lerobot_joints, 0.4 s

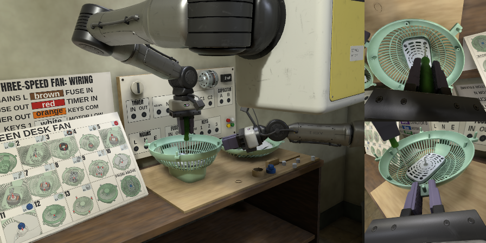R joints -11 37 -24 123 -143 20 -10, 404 -156 133, 73 63 -26, 65 -76 0, 16. L joints 95 10 -116 98 92 -65 -116, 461 -23 199, 0 0 -100, 39 92 0, 19. Torso joints 430. Base. Camera -314 591 431, 77 -60 -20, -62 -78 -6
{"right_j1.pos": -11.2, "right_j2.pos": 37.3, "right_j3.pos": -24.3, "right_j4.pos": 123.0, "right_j5.pos": -142.9, "right_j6.pos": 19.7, "right_j7.pos": -9.8, "right_grip.pos": 17, "left_j1.pos": 95.3, "left_j2.pos": 9.7, "left_j3.pos": -115.6, "left_j4.pos": 98.1, "left_j5.pos": 92.2, "left_j6.pos": -64.8, "left_j7.pos": -116.0, "left_grip.pos": 21, "t1.pos": 430.5, "forward.pos": 0.0, "left.pos": 0.0, "turn_left.pos": 0.0}

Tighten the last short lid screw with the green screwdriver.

{"right_j1.pos": -11.2, "right_j2.pos": 36.8, "right_j3.pos": -23.9, "right_j4.pos": 123.1, "right_j5.pos": -143.2, "right_j6.pos": 20.2, "right_j7.pos": -9.6, "right_grip.pos": 9, "left_j1.pos": 95.7, "left_j2.pos": 9.2, "left_j3.pos": -115.9, "left_j4.pos": 97.8, "left_j5.pos": 92.7, "left_j6.pos": -64.4, "left_j7.pos": -60.2, "left_grip.pos": 12, "t1.pos": 429.3, "forward.pos": 0.0, "left.pos": 0.0, "turn_left.pos": 0.0}
